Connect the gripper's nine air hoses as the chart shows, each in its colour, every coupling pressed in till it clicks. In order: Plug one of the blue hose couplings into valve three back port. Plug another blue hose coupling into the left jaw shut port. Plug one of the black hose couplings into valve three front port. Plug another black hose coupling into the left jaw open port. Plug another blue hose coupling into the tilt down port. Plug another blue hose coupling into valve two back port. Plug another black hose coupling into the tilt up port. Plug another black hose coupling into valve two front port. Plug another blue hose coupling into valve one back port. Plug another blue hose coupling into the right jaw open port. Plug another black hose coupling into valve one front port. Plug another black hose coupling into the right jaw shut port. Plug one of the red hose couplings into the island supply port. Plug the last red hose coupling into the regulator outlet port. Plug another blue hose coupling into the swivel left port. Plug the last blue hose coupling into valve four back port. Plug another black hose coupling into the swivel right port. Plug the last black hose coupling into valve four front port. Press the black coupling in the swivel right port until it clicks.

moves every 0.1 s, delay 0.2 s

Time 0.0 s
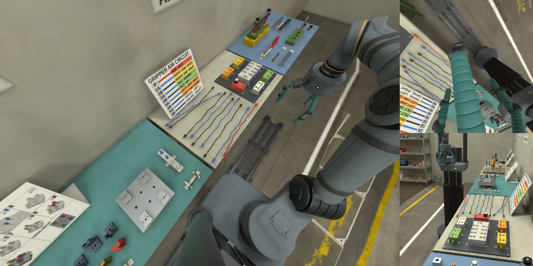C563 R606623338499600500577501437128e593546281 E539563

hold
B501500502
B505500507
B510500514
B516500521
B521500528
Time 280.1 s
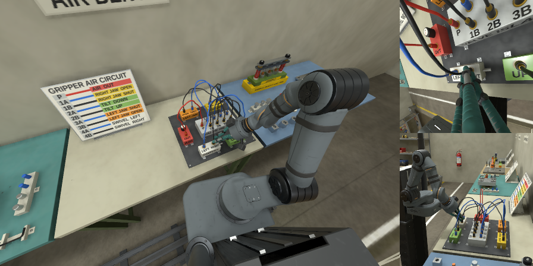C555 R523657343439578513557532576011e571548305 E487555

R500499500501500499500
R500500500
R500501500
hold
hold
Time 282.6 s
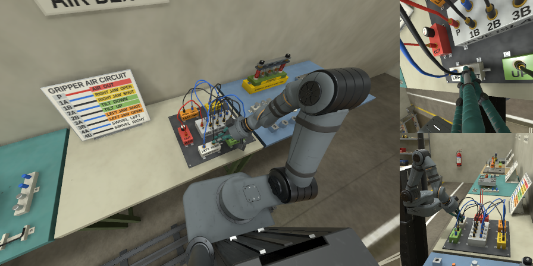C555 R523657343441579513557530576011e571547305 E487555

R499501500
R499504500
R499507500500500500500
R498509501
R498511501499500498500
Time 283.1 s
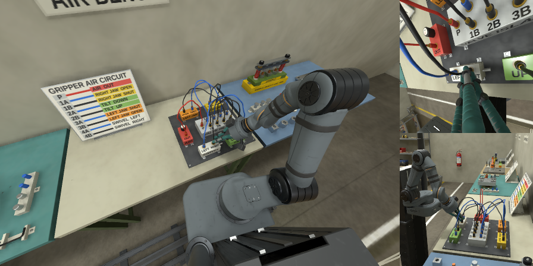C555 R523657344440579513557530576011e571548306 E487555

R498512501
hold
hold
hold
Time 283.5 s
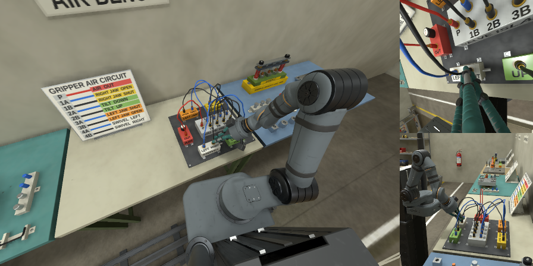C555 R523657344439578514557531576011e571548307 E487555

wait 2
R498508500
R499505500
R499502500500499499500
R500500500
R500499500500500500500
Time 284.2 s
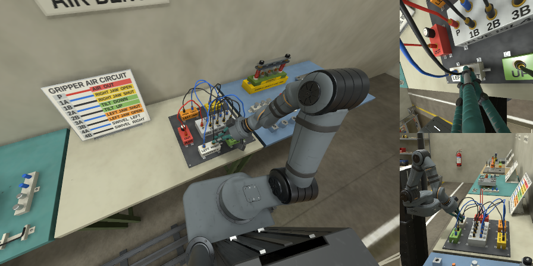C555 R523657343440579513557531576011e571547305 E487555

hold
hold
hold
hold
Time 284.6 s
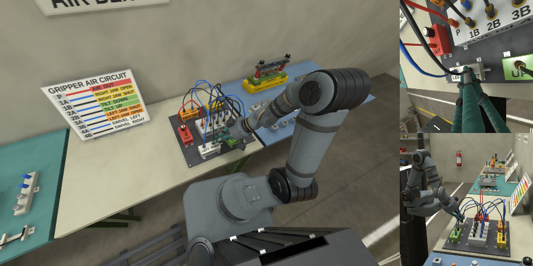C555 R523657343440579513557530576011e571547305 E487555

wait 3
R499498500
hold
hold
R500498500500500501513
hold
hold
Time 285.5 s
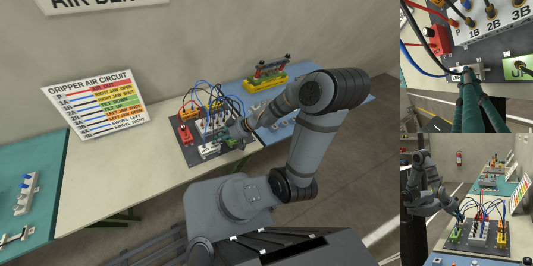C555 R523657343441579513557530576011e571547305 E487555

hold
hold
R500501500
R501500500
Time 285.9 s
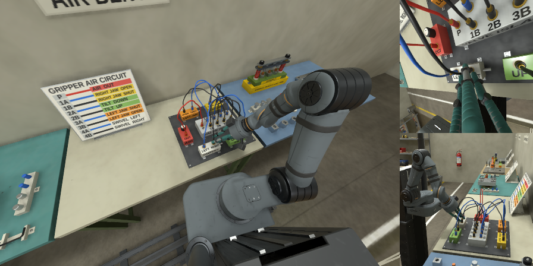C555 R523656343440579513557531576024e571547305 E487555

R505495499
R509488498
R514481497
R517477496
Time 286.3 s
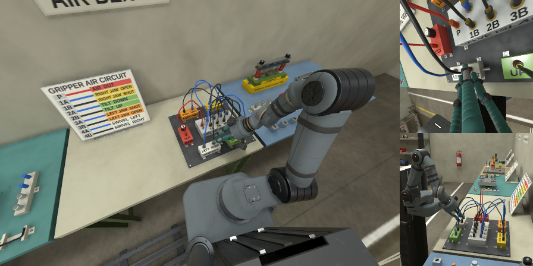C555 R524655343440579513557531576024e572547304 E487555

R519475495
R520474494
R521473491499499500500
R522472488
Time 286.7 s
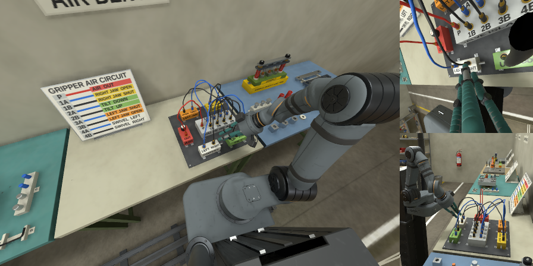C555 R532645341440579513557531576024e575543294 E487555

R522472485498499500500
R521474484498499500500
R517478485
R512482486
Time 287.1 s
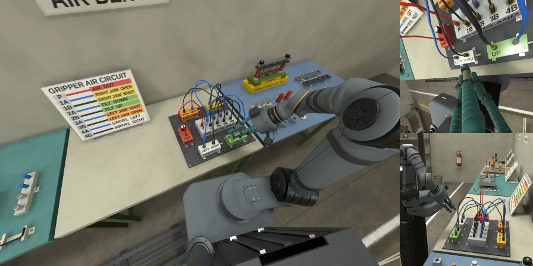C555 R541633335440579512556531576024e576541281 E487555

R508487488500500500500
R505492490501500500536
R503499492
R501506493500500501500
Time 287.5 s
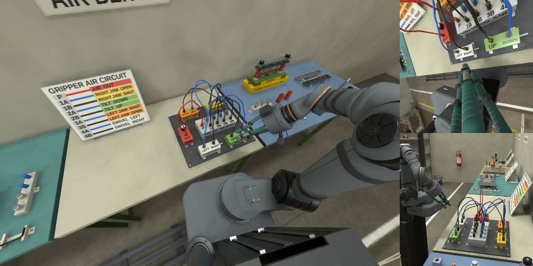C555 R546626329440579512557531576024e576540271 E487555

R498513495
R497515498
R498510500
hold
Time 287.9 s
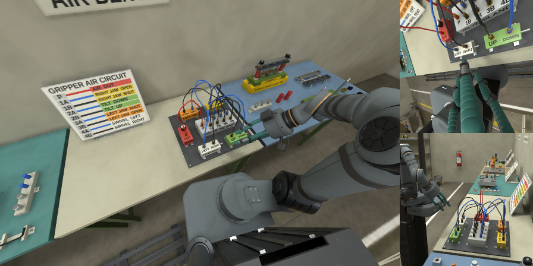C555 R546629327440579513557531576051e576540269 E487555

hold
hold
hold
hold
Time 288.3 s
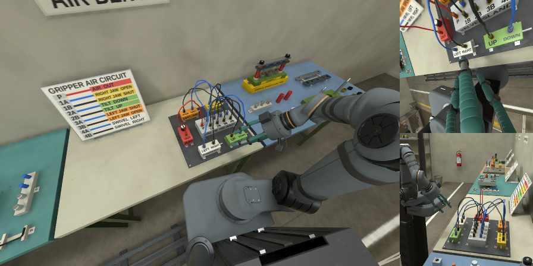C555 R546631327440579513557531576060e576540271 E487555

hold
hold
R500501500
hold
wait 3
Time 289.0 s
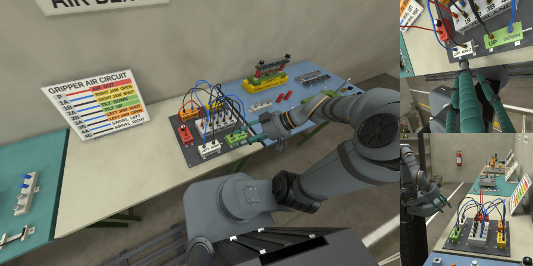C555 R546631327440579513557531576061e576540271 E487555

hold
hold
hold
hold
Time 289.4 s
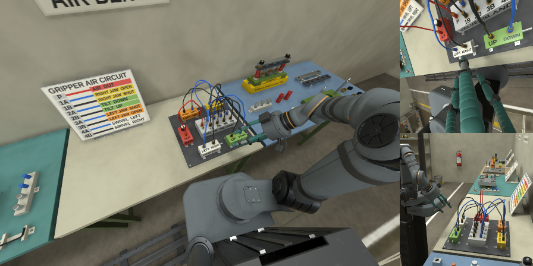C555 R546631327440579513557531576061e576540271 E487555

hold
hold
hold
hold
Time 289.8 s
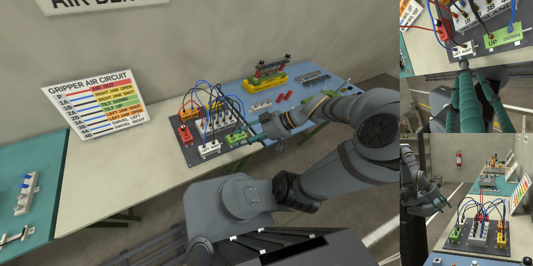C555 R546631327440579513557531576061e576540271 E487555

done
